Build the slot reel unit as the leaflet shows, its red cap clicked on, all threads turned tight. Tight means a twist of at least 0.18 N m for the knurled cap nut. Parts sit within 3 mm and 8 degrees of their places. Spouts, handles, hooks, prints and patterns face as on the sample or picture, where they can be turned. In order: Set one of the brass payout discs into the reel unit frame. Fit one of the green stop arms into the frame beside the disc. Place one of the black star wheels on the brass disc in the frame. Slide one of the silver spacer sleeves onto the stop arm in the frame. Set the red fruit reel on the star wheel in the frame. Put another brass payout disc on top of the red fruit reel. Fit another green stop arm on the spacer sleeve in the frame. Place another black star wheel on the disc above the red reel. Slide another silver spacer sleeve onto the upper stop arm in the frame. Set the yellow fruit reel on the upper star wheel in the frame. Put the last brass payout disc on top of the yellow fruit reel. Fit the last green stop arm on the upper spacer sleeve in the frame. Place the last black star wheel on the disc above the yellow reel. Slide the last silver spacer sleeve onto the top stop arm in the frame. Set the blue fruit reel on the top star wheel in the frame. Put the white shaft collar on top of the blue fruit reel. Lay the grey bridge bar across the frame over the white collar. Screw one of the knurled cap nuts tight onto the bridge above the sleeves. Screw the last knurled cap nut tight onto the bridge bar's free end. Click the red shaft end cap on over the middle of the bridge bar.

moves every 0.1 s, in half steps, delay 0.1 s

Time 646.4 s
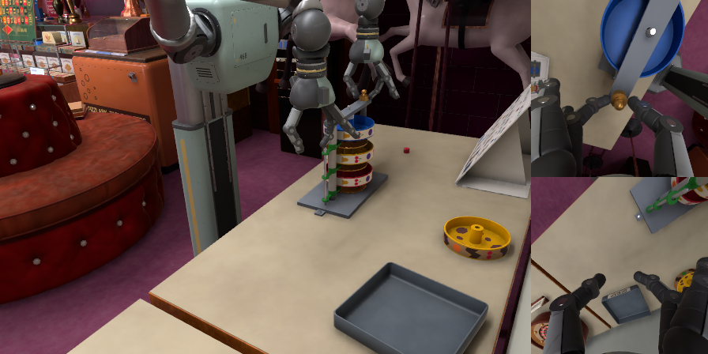C526 R523586466500600500591500542041t500470645i523602629m500529647r477598633e450496469 L566583549497600496401498517025t500522645i523412640m500479647r477421644e568476622

L500500504504390504500i500490492m500497500r500487491e520520502
L498500504503390506500i500494495r500489492
L498498504502390504500r500491493
L500500504504390504500i500496496e518520501
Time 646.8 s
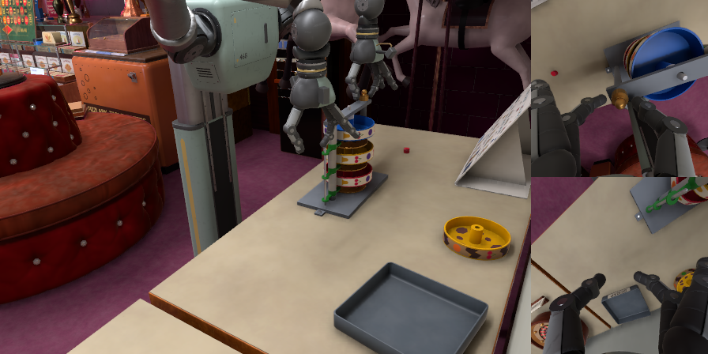C526 R523586467500600500591500542041t500470645i523602629m500529647r477598633e450496469 L566583549497600496421495439036t500527645i523401633m500473647r477404634e572480623

L498500504503392506500r500496497
L498498504504388504500
L498498504504390504500
L498498504504392504500i500498498e514518497
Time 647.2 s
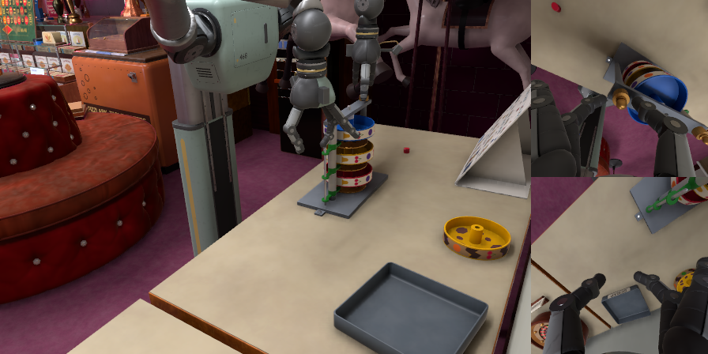C526 R523586467500600500591500542041t500470645i523602629m500529647r477598633e450496469 L566583549497600496494496400036t500527645i523401632m500473647r477397629e576485624

L498500504504390504500
L498498502504390504500e512518497
L498498502501390506500i500498498
L500498502501390506500
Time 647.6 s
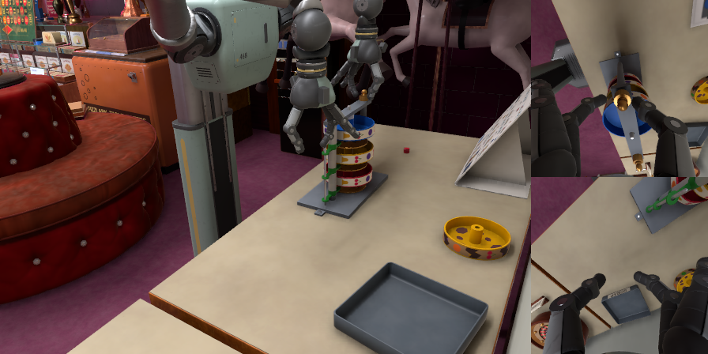C526 R523586467500600500591500542041t500470645i523602629m500529647r477598633e450496469 L566583549498600496569499428036t500527645i523402633m500473647r477397629e579489624

L500500502503388506500i500495496e511520493
L498500500504390504500
L498498500504390504500e497498494
L498498502503390506500e496496496
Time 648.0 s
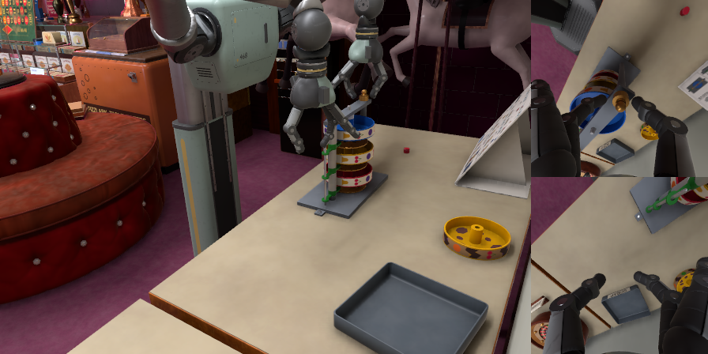C526 R523586467500600500591500542041t500470645i523602629m500529647r477598633e450496469 L566583549497600496600503504036t500527645i523401632m500473647r477397629e582494623

L498498502503392506500i500498498e500502496
L500500502504390504500e498498496
L502498502504392504500e500502496
L500498502504390504500i500497498e504506498
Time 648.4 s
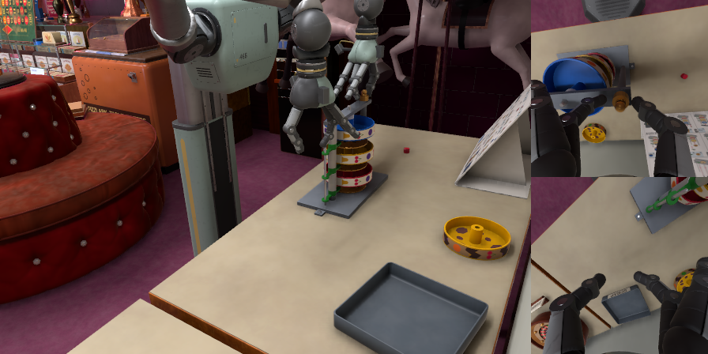C526 R523586467500600500591500542041t500470645i523602629m500529647r477598633e450496469 L566584549497600496564504577036t500527645i523399631m500473647r477397629e581492623

L500500502501390506500e498498500
L500498502502392504500i500498498
L500498504504390504500e508514499
L500500504503400506500
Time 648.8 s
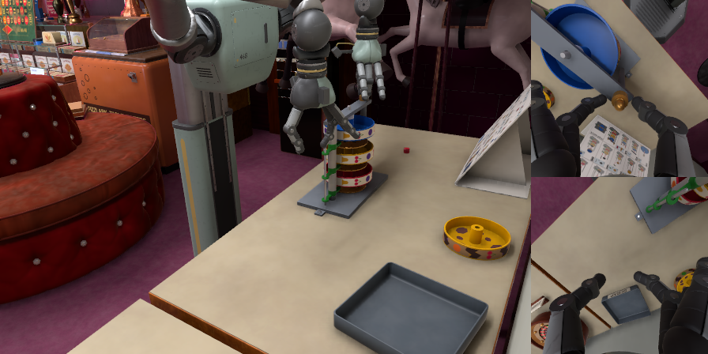C526 R523586467500600500591500542041t500470645i523602629m500529647r477598633e450496469 L566583548498600496485504599036t500527645i523397629m500473647r477397629e582493623

L502500504502436504500
hold
hold
hold
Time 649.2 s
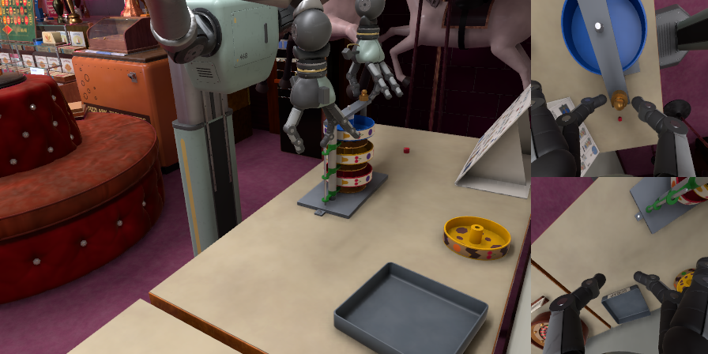C526 R523586466500600500591500542041t500470645i523602629m500529647r477598633e450496469 L566584549497600496440501580036t500527645i523397629m500473647r477397629e583496623

L500500502500504498500t500497500m500504500
L500502500500506498500t500495500m500505500
L500502500500506498500m500505500
Lt500495500m500505500
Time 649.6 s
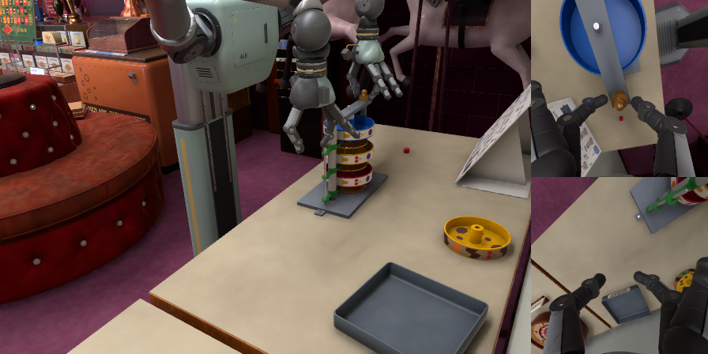C526 R523586467500600500591500542041t500470645i523602629m500529647r477598633e450496469 L566584548498600496442502582032t500526645i523397629m500476647r477397629e583496623

Lt500495500m500505500
L498498504500508500500t500498500m500505500
L498498502498546498500t500501500m500505500e494490500
L498498502496586496500t500497499i500501501m500505498
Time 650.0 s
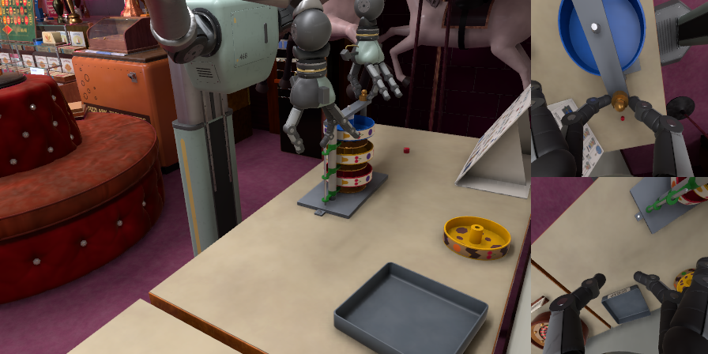C526 R523586467500600500591500542041t500470645i523602629m500529647r477598633e450496469 L566584548498600497445502584023t500522645i523397629m500481647r477397629e583495622

L498498502496606496500t500489496i500505504m500515494r500503502e488480499
L498498504498610496500t500481493i500506505m500523489r500506505
L498498504498610496500t500480492i500506505m500526487r500506505
L498498504496610496500i500506505r500506505e488482499
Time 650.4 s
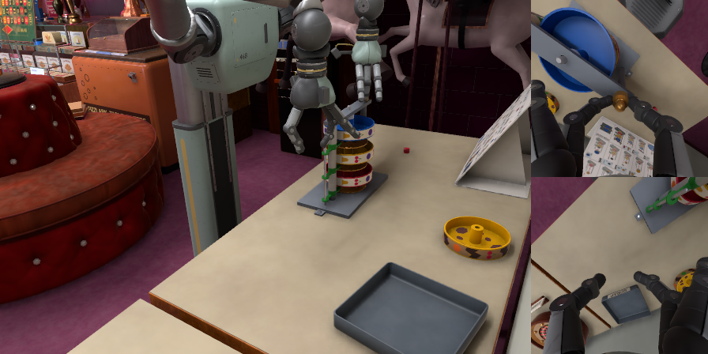C526 R523586467500600500591500542041t500470645i523602629m500529647r477598633e450496469 L566584548498600497515504599018t500520644i523401632m500484646r477400631e580491622

L498496504496608496500i500506505r500506505
L498496504496610496500i500507505r500507505
L498496504496608496500i500507504r500507505e484480499
L498496504496610496500i500506504
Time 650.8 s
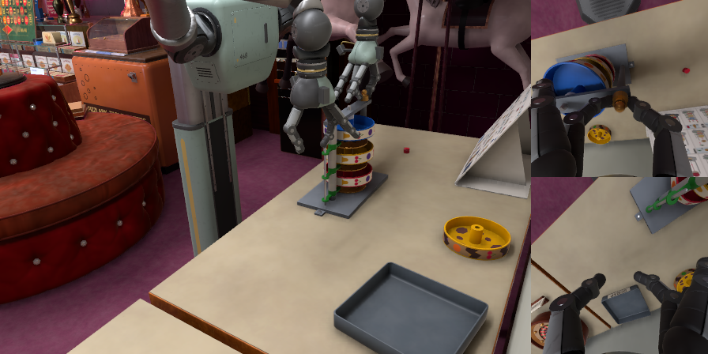C526 R523586467500600500591500542041t500470645i523602629m500529647r477598633e450496469 L566584549498600497583504555017t500519644i523407637m500484646r477407637e578487623

L498496504497612494500i500507504r500505503
L498496504497612494500i500507504e482478495
L498496504496610496500i500505502
L498496504496608496500i500504502r500503501e480480494
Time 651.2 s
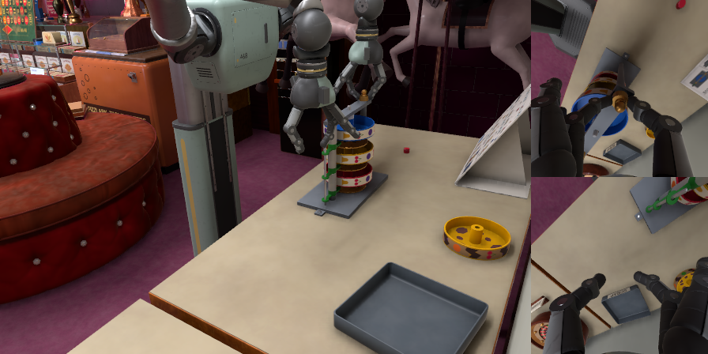C526 R523586467500600500591500542041t500470645i523602629m500529647r477598633e450495469 L566584549498600497597501475017t500519644i523416642m500484646r477414641e574483623

L498496504496610496500i500503501r500503502
L498496504497610494500i500504502r500504502
L498498504500500500500e500502496
hold
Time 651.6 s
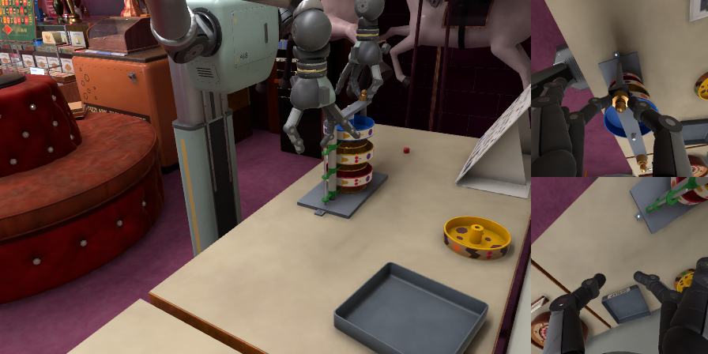C526 R523586466500600500591500542041t500470645i523602629m500529647r477598633e450495469 L566584549498600497548498412018t500520645i523420644m500484646r477417643e570478622

hold
Lm500525488r500502500
hold
Lt500480492r500502501
L500498504500506500500t500472486i500499499m500536479
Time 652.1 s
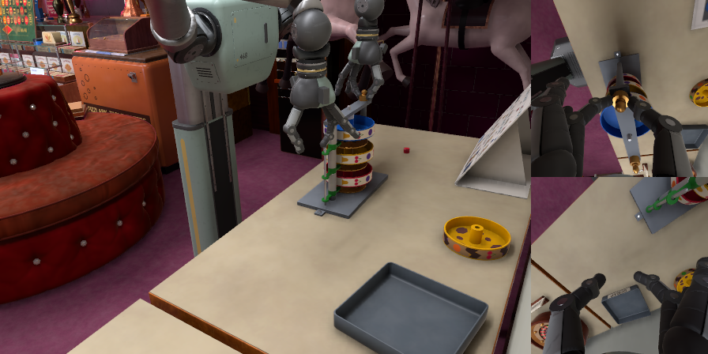C526 R523586466500600500591500542041t500470645i523602629m500529647r477598633e450495469 L566584549497600497564499423017t500520645i523422645m500485645r477421644e571479622

L500498504498518500500t500470484m500539476
L500498504498526498500t500470484m500540475
L500498504498528498500t500470484i500501500r500501500
L498498504498528498500i500501500
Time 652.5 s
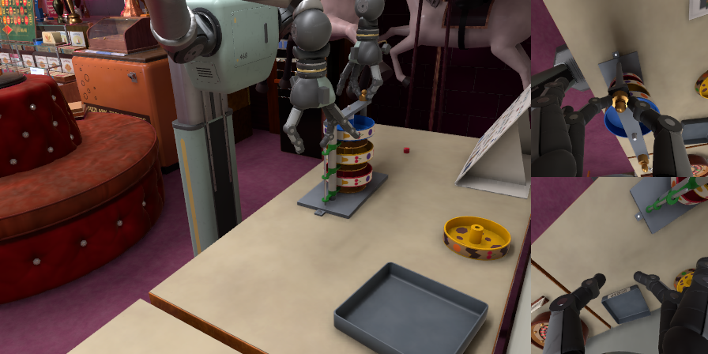C526 R523586466500600500591500542041t500470645i523602629m500529647r477598633e450496469 L566584549497600497553499415017t500519644i523422645m500485645r477421645e571479622

L498498504498528498500
L500498504500496500500
hold
hold
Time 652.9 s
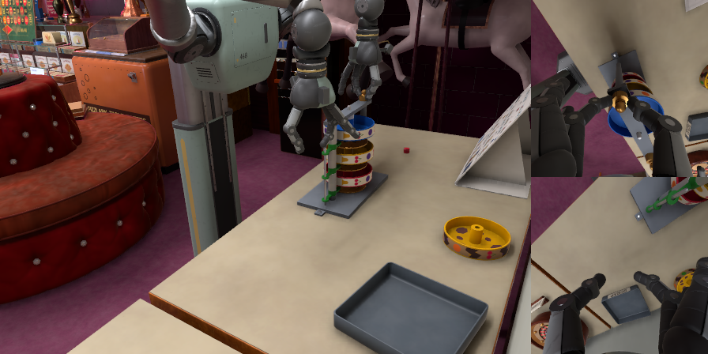C526 R523586466500600500591500542041t500470645i523602629m500529647r477598633e450496469 L566584549497600497548498413017t500519644i523423645m500485645r477422645e570478622

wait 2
Lt500477489m500532483
L500496504t500492497m500512496
Lt500501500m500500501
Lm500499500
hold
Lt500500499m500500499
L498496502t500502499i500497499m500497499r500497499
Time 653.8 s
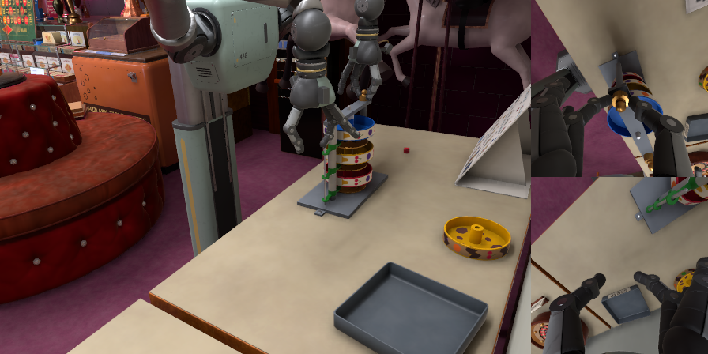C526 R523586467500600500591500542041t500470645i523602629m500529647r477598633e450495469 L566584549498600497548498412022t500522645i523423645m500482646r477422645e570479622

L498494504500494500500t500507500i500490495m500492500r500490495
L498494504500460502500t500508500i500487493m500491500r500484491
L498496504502422504500t500505501i500483490m500494501r500485491
L500498502502408504500t500502500r500487491e514516499
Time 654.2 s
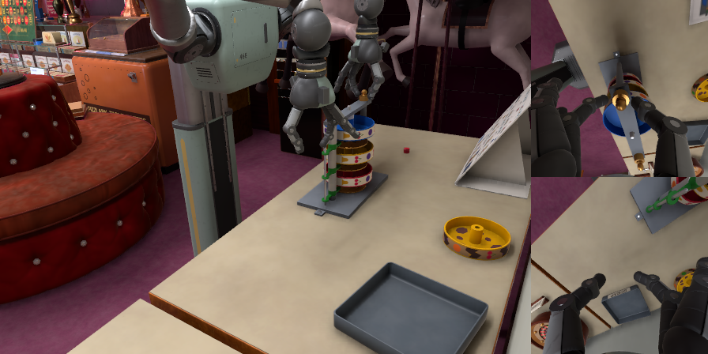C526 R522586467500600500591500542041t500470645i523602629m500529647r477598633e451496469 L566583549498600496566499425034t500527645i523413640m500475646r477411639e571479623

L500500502502406504500i500491494r500490492
L498500502504404504500t500499500i500493494r500493494
L498500502504404504500i500494495e514520495
L500498502502404504500
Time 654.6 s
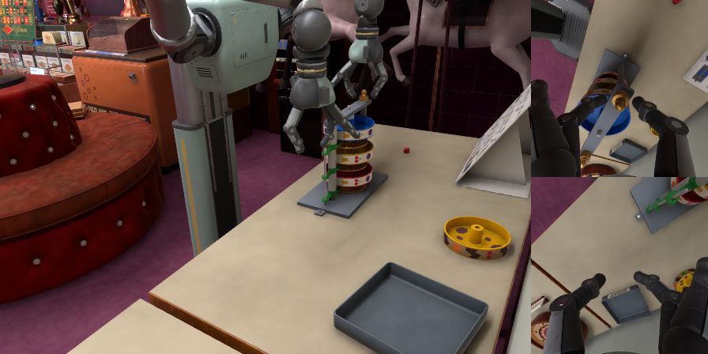C526 R523586467500600500591500542041t500470645i523602629m500529647r477598633e451496469 L566583549497600497599502487037t500528645i523401632m500474647r477399631e575483623

L500498502502410504500r500499499
L500498502502444502500
hold
hold
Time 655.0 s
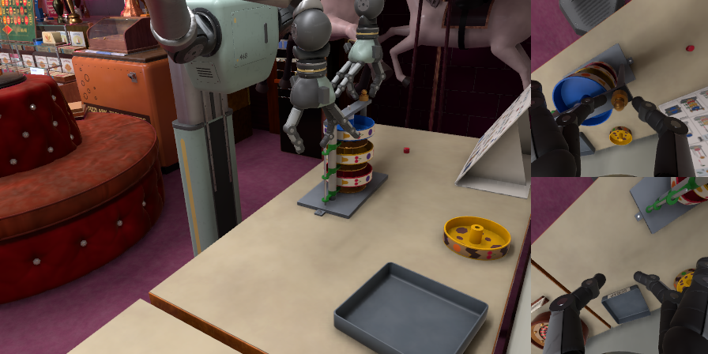C526 R523586467500600500591500542041t500470645i523602629m500529647r477598633e450496469 L566583549498600496592504539036t500528645i523397629m500474647r477398629e578487623

hold
L498500504t500497500m500503500
Lt500495500m500505500
Lm500505500
Lt500495500m500505500
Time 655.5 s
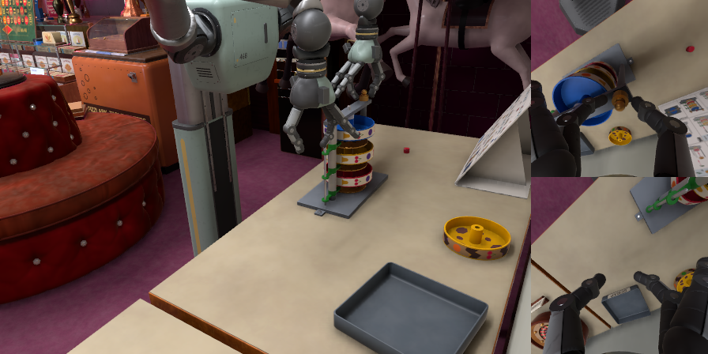C526 R523586467500600500591500542041t500470645i523602629m500529647r477598633e450496469 L566583549498600497592503538032t500526645i523397629m500476647r477398629e578487623

Lt500495500m500505500
Lt500495500m500505500
Lt500501500m500505500
Lt500495499m500507498
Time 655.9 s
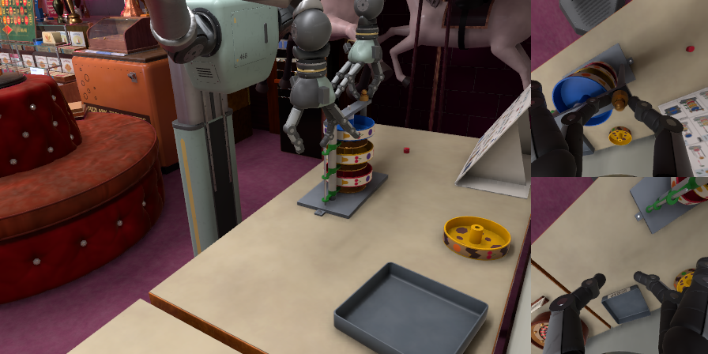C526 R523586467500600500591500542041t500470645i523602629m500529647r477598633e450496469 L566584549498600496592503538022t500521645i523397629m500481647r477398629e578487623

Lt500483494i500505504m500524489r500503503
L500500502t500472487i500506505m500538477r500505504
Lt500470484i500506505m500541473r500506505
Lt500470484i500506505m500542473r500506505
Li500506505r500506505
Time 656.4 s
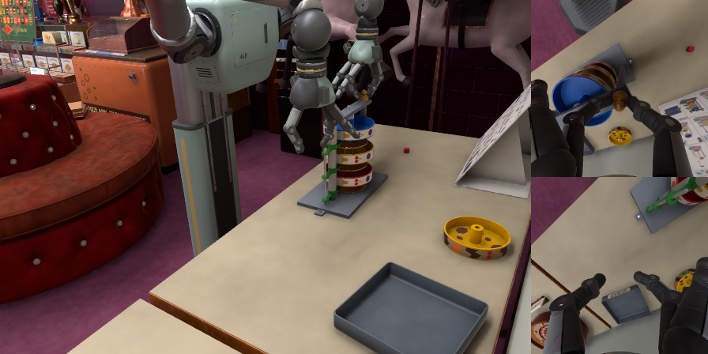C526 R523586467500600500591500542041t500470645i523602629m500529647r477598633e450496469 L566584549498600497592503538018t500519644i523402633m500483646r477402633e578487623

Li500507505r500507505
Li500507504r500507504
Li500507504r500507504
L498498502498510500500i500507504r500507504e496494498
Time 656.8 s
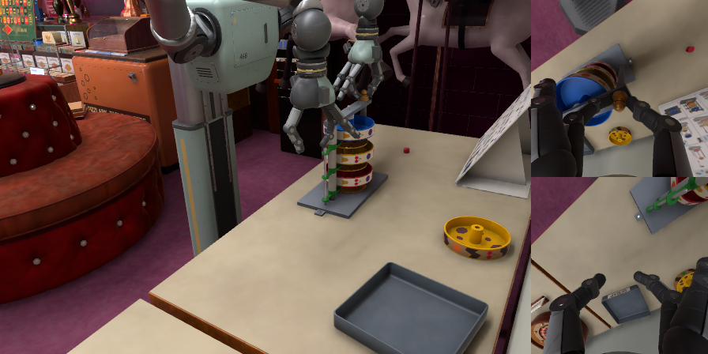C526 R523586467500600500591500542041t500470645i523602629m500529647r477598633e451496469 L566584549498600497592503539017t500518644i523410639m500483646r477410639e578487623

L498498502498522500500i500507504r500507504
L498498500498528498500i500507504r500507504
L498498498500528498500r500507503
L498498498500530498500
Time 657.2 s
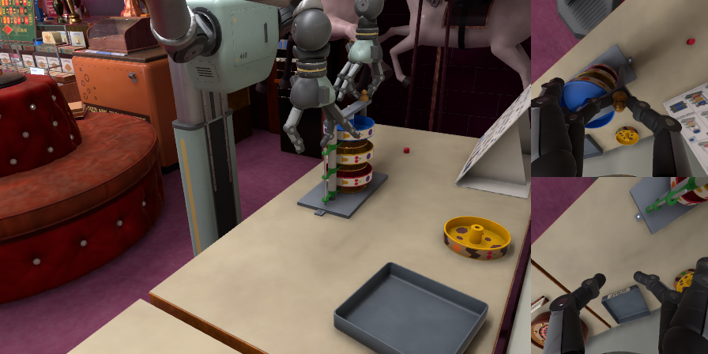C526 R523586467500600500591500542041t500470645i523602629m500529647r477598633e451495469 L566584549498600496596503527017t500518644i523418643m500484646r477418643e577486623

L498498498498530500500
L498498496498530500500
L498498496498528498500
L498500496498522498500
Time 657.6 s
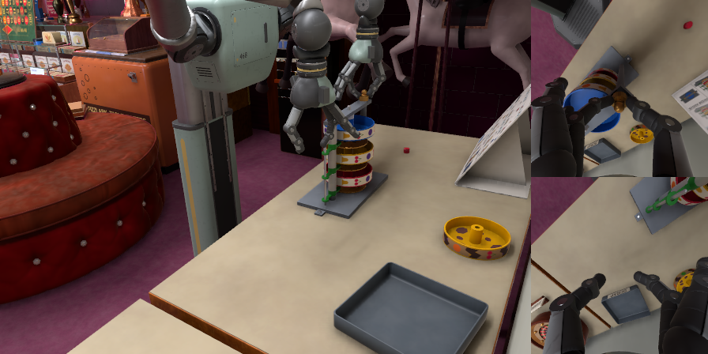C526 R523586467500600500591500542041t500470645i523602629m500529647r477598633e451495469 L566583550497600497600503506016t500518644i523421645m500484646r477423645e576485623

L496500498498516500500
L496500498498512500500
L498504502500510500500t500476488i500501500m500536478
L498506502500510500500t500476488m500537476r500499500
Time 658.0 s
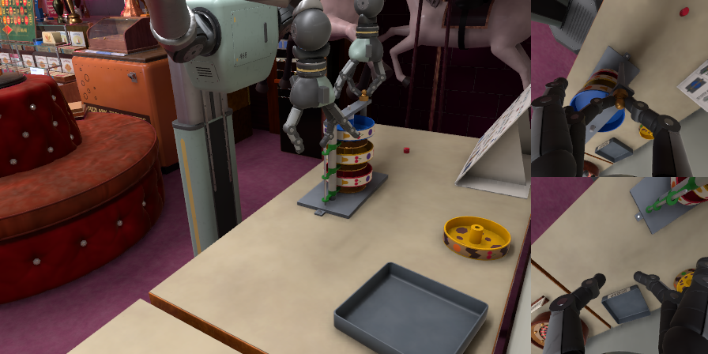C526 R522586467500600500591500542041t500470645i523602629m500529647r477598633e451495469 L566583549498600496600502494010t500515643i523421645m500487645r477423645e576484623

L498506502500512498500
L498506502500518498500t500475487m500538475e493496491
L498506502500524498500
L500498502500500500500
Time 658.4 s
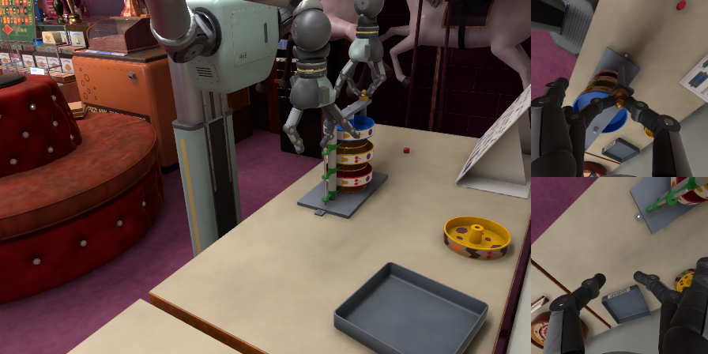C526 R523586467500600500591500542041t500470645i523602629m500529647r477598633e451496469 L566583549497600496599502485010t500515643i523422645m500487645r477421645e575483623

hold
hold
L498500502
hold
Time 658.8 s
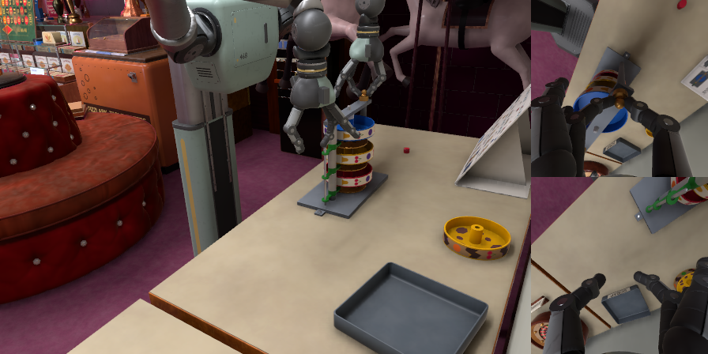C526 R523586467500600500591500542041t500470645i523602629m500529647r477598633e451496469 L566582549497600496599503486009t500514643i523422645m500487645r477421645e575483624

Lt500476488i500501500m500537476r500501500
Lt500488495m500520491
L498498502t500500499i500499500m500500501r500499500
Lt500501500i500499500m500499500r500499500
hold
Lt500501500m500498500
Lt500501500m500497500
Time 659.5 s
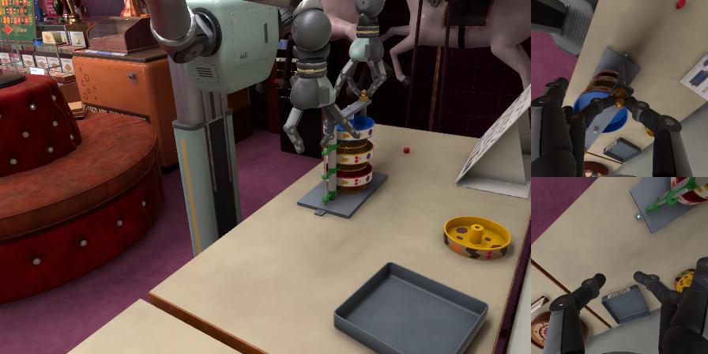C526 R523586467500600500591500542041t500470645i523602629m500529647r477598633e451496469 L566582549497600496599502485012t500517643i523421645m500487645r477421645e575483624

Lt500506500i500497499m500492500r500497499
Lt500511501i500487493m500487501r500487493
Lt500513501i500482489m500490501r500484490
Lt500508501i500483489m500494501r500484489
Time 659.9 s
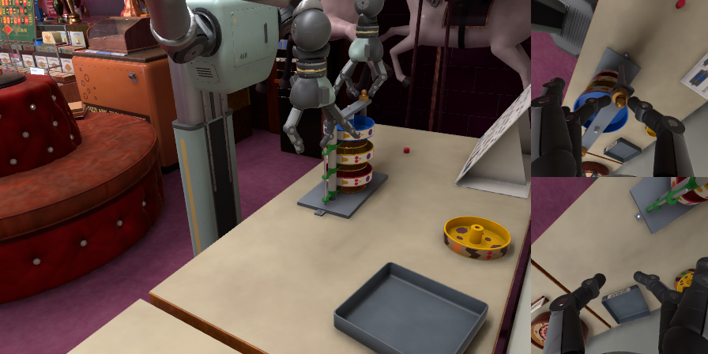C526 R523586467500600500591500542041t500470645i523602629m500529647r477598633e450496469 L566582549497600496599502485027t500523644i523414642m500478645r477414641e575483623

Lt500503501i500489492r500489492
Li500493494r500492493
Li500496496r500495496
Li500497497
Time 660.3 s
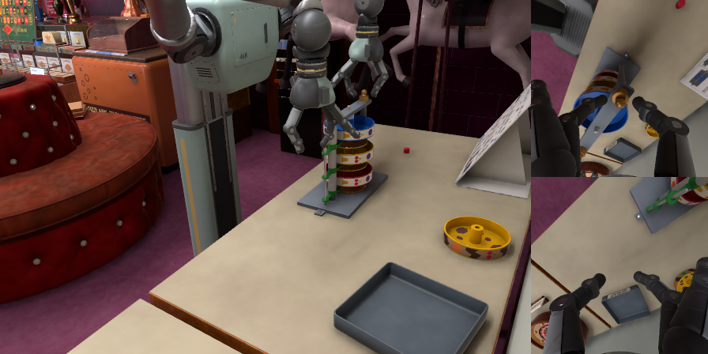C526 R523586467500600500591500542041t500470645i523602629m500529647r477598633e450496469 L566582549497600496599502485036t500528645i523400632m500475646r477400632e575483623

Lr500498498
hold
hold
hold
hold
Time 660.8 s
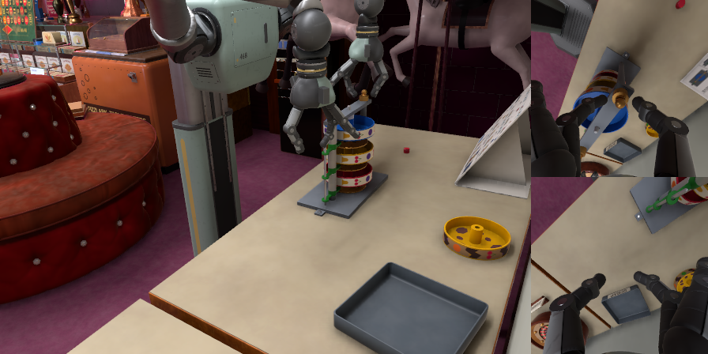C526 R523586467500600500591500542041t500470645i523602629m500529647r477598633e450496469 L566582549497600496599502485036t500528645i523398629m500475646r477398629e575483623

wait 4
L500500504
L500504504500500498500
L498506504502474498500
L498504502502436502500
L498500502502412504500
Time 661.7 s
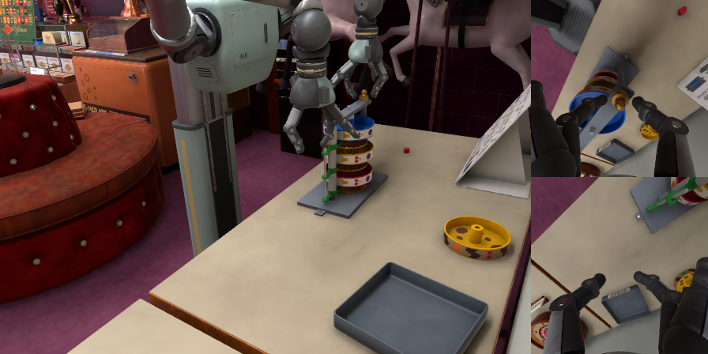C526 R523586467500600500591500542041t500470645i523602629m500529647r477598633e450496469 L566583549499600497600501500036t500528645i523398629m500475646r477398629e575484623

L500498502502404504500e512516497
L500500502502402504500
L500498502502404504500
L500498502502406504500e510518497
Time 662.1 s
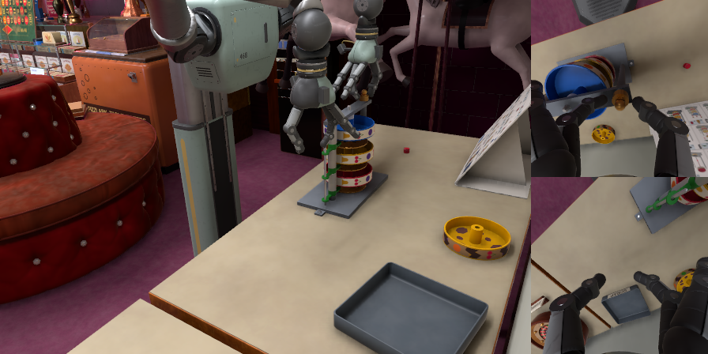C526 R523586467500600500591500542041t500470645i523602629m500529647r477598633e451495469 L566584549498600497575504566036t500528645i523398629m500475646r477398629e578488623

L502498502502404504500
L500500502502428502500
L500500504500468502500
hold
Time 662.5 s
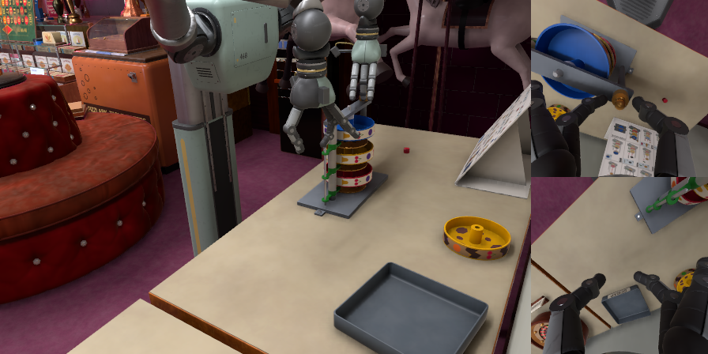C526 R523586467500600500591500542041t500470645i523602629m500529647r477598633e450496469 L566584548498600497526504597036t500528645i523398629m500475646r477398629e581491622

hold
hold
Lt500497500m500503500
L496500504t500496500m500504500
Lt500496500
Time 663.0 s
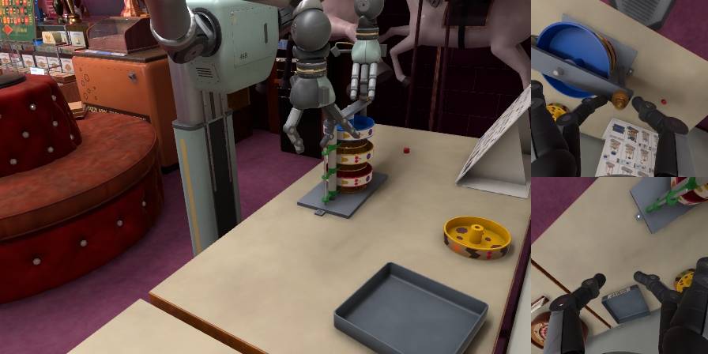C526 R523586467500600500591500542041t500470645i523602629m500529647r477598633e450496469 L566584548498600496525504597034t500527645i523398629m500476646r477398629e581492623

Lt500496500m500504500
Lt500496500m500504500
Lt500496500
Lt500496500m500504500
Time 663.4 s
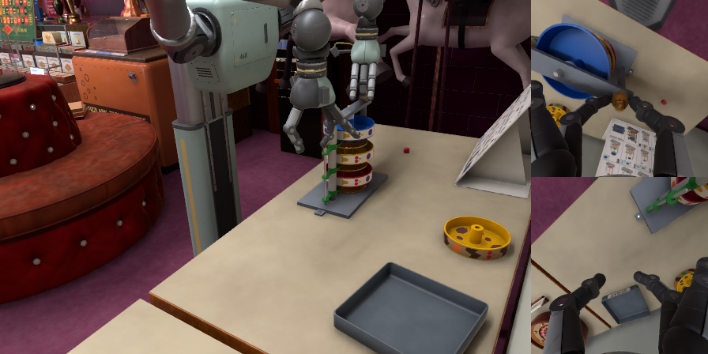C526 R523586467500600500591500542041t500470645i523602629m500529647r477598633e450496469 L566584548498600496525504597024t500523645i523398629m500480646r477398629e581492623

Lt500496500m500504500
Lt500501500
Lt500490496i500502502m500515494r500501501
Lt500479491i500505504m500531484r500503503
Lt500470484i500506505m500541473r500506505
Lt500471485i500506505m500540474r500506505
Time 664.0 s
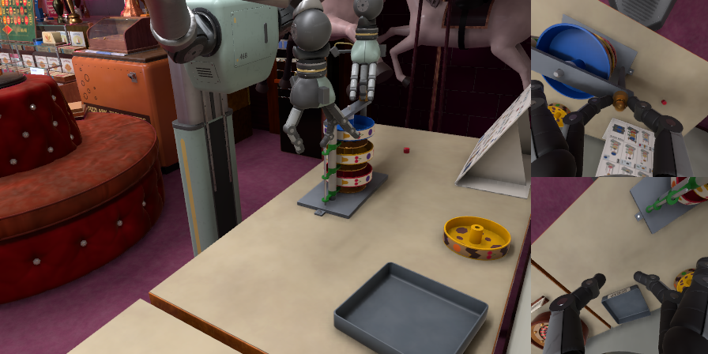C526 R523586466500600500591500542041t500470645i523602629m500529647r477598633e450496469 L566584548498600496525504597018t500520644i523400631m500484646r477399630e581492623

Lt500471485i500506505m500540474r500506505
Li500507505r500506505
L500496502500502500500i500507504r500507505
L500496502500512498500i500507504r500507504
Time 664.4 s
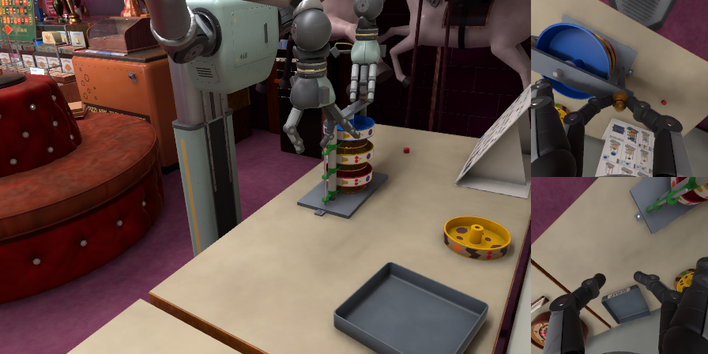C526 R523586467500600500591500542041t500470645i523602629m500529647r477598633e450496469 L566584548498600496525504597017t500519644i523407637m500484645r477405636e581492623

L500496502500522498500i500507504r500507504
L500498502500526498500i500507504r500507504e494490498
L500498502498526498500i500507504r500507504
L500496502498522500500i500507503m500541474r500507504
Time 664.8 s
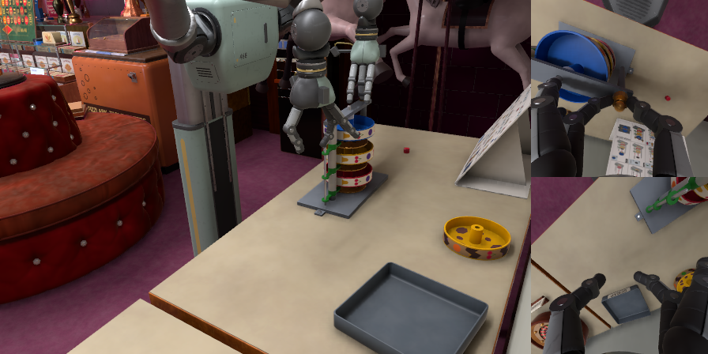C526 R523586467500600500591500542041t500470645i523602629m500529647r477598633e450495469 L566584549498600497537504593017t500519644i523415642m500484645r477414641e580491622

L502496502500516500500r500506503
L504498500500512498500
L504498500500510498500
L504498500498508500500
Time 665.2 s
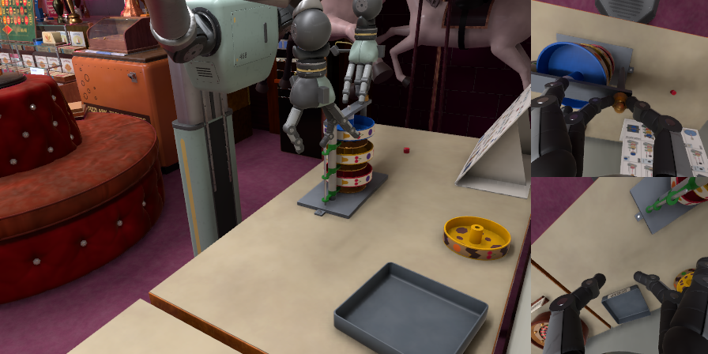C526 R523586467500600500591500542041t500470645i523602629m500529647r477598633e451495469 L565584549498600497549504587015t500518644i523422645m500485645r477421645e580490622

L504498500498510500500
L504498498498516498500
L504498498498524498500
L504498498498522498500
